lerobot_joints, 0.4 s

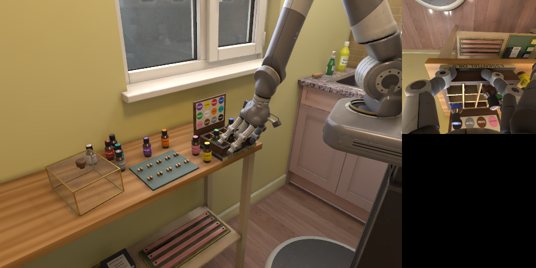R joints -20 22 -8 143 22 2 -82, 433 78 46, 23 2 -97, 29 95 8, 53, tips 0 -39 175, 30 125 157, 0 37 178, -30 123 158. Torso joints 817. Base. Camera 64 930 543, 51 -73 -45, -83 -56 -1
{"j1.pos": -20.5, "j2.pos": 22.4, "j3.pos": -7.6, "j4.pos": 143.2, "j5.pos": 21.8, "j6.pos": 2.2, "j7.pos": -81.7, "grip.pos": 34, "thumb_x.pos": 0.0, "thumb_y.pos": -39.0, "thumb_z.pos": 175.2, "index_x.pos": 30.3, "index_y.pos": 124.7, "index_z.pos": 156.7, "middle_x.pos": 0.0, "middle_y.pos": 36.8, "middle_z.pos": 178.1, "ring_x.pos": -30.3, "ring_y.pos": 123.3, "ring_z.pos": 158.3, "t1.pos": 816.7, "forward.pos": 0.0, "left.pos": 0.0, "turn_left.pos": 0.0}

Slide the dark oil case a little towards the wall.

{"j1.pos": -18.2, "j2.pos": 24.0, "j3.pos": -7.4, "j4.pos": 139.7, "j5.pos": 20.0, "j6.pos": 3.8, "j7.pos": -83.0, "grip.pos": 35, "thumb_x.pos": 0.0, "thumb_y.pos": -39.7, "thumb_z.pos": 176.2, "index_x.pos": 30.3, "index_y.pos": 124.8, "index_z.pos": 156.6, "middle_x.pos": 0.0, "middle_y.pos": 37.1, "middle_z.pos": 178.0, "ring_x.pos": -30.3, "ring_y.pos": 125.1, "ring_z.pos": 157.2, "t1.pos": 816.7, "forward.pos": 0.2, "left.pos": 0.0, "turn_left.pos": 0.0}
